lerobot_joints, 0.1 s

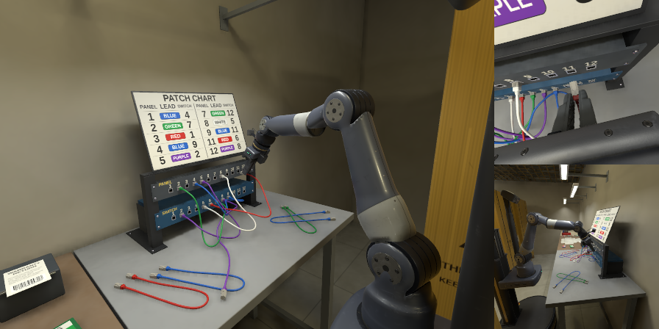R joints 18 31 63 15 55 -28, 657 -142 1043, 55 4 -83, 8 -100 0, 10. Torso joints 404. Base. Camera -25 585 1298, 66 -71 -22, -74 -68 -3
{"j1.pos": 17.7, "j2.pos": 31.4, "j3.pos": 63.0, "j4.pos": 14.7, "j5.pos": 54.9, "j6.pos": -27.7, "grip.pos": 9, "t1.pos": 403.9, "forward.pos": 0.0, "left.pos": 0.0, "turn_left.pos": 0.0}

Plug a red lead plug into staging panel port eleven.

{"j1.pos": 17.2, "j2.pos": 32.3, "j3.pos": 61.4, "j4.pos": 14.2, "j5.pos": 54.8, "j6.pos": -27.7, "grip.pos": 0, "t1.pos": 403.9, "forward.pos": 0.2, "left.pos": 0.0, "turn_left.pos": 0.0}
